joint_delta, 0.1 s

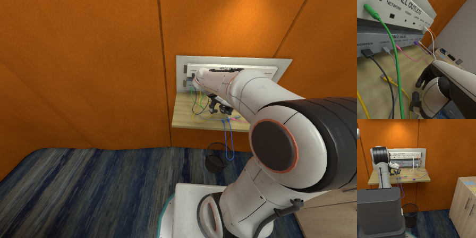R joints -11 2 114 -66 79 83, 555 -49 902, 5 -3 -100, 25 -97 4, 4, tips 24 48 155, 25 85 157, 9 62 105, -14 57 94, -30 55 84. Torso joints 353. Base. Camera 20 162 1418, 67 4 -74, 7 -100 0

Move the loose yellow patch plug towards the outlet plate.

R490525480495527522499t500500499i500499500m500501500r500500500l500500500 B500500500
